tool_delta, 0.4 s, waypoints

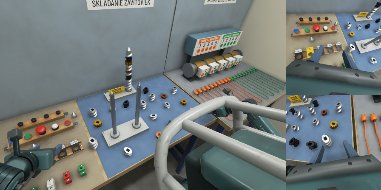R 393 586 604, -55 65 53, 69 0 72, 62. L -294 506 284, -9 66 75, 99 0 12, 62. Base. Camera 651, 5 64 76, 100 -7 0

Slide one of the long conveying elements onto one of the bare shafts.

R516472524507500494500
